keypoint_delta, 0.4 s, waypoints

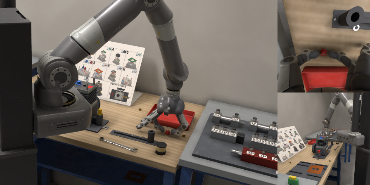R 197 803 1489, 0 100 0, -94 0 34, 28, tips 0 -26 158, 30 122 159, 0 25 160, -30 122 159. Base. Camera 1596, 4 39 92, 100 -9 0

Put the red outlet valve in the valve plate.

R500500500488500504512500496t500506500i500503498m500493500r500503497 B500500500
